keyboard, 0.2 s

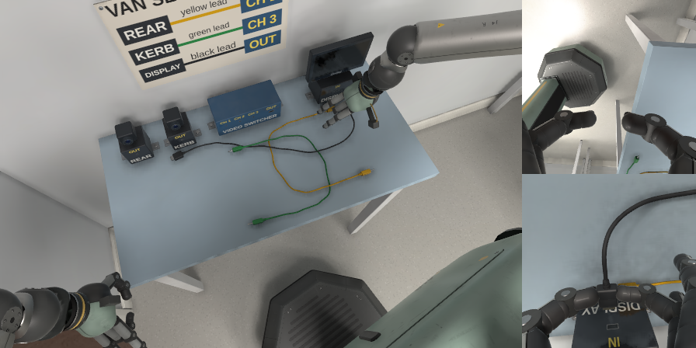R 236 783 550, -13 96 24, -94 -4 -35, 15, tips 0 -19 128, 23 77 146, 0 14 130, -23 77 146. L -297 725 16, 24 97 7, -32 1 95, 24, tips 0 22 129, 23 -100 131, 0 -20 130, -23 -100 131. Base. Camera 824, -2 91 41, 100 3 0

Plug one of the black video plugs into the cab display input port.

R> a7 w16 l1 x15
